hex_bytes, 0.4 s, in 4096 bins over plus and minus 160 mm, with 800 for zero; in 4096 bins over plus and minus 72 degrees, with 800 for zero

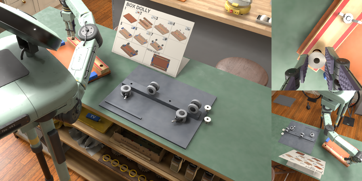R -349 921 1433, 0 100 0, -26 0 -96, 27. Base. Camera 1894, 2 69 72, 100 -2 0

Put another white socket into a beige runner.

7FF7FD859800800800E1F800800800
